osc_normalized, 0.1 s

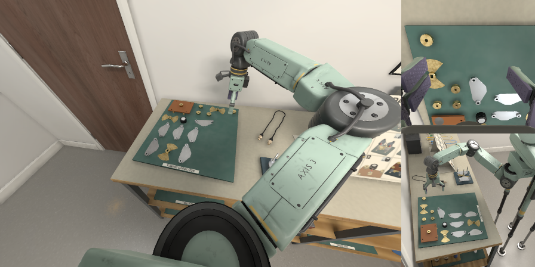R 771 -54 121, -2 1 -100, -100 8 2, 108. Base. Camera 235 12 495, 67 10 -74, 15 -99 0

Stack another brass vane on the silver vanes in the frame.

[0.116, 0.073, -0.011, -0.003, -0.003, -0.008, -0.79, 0.000, 0.000, 0.000]
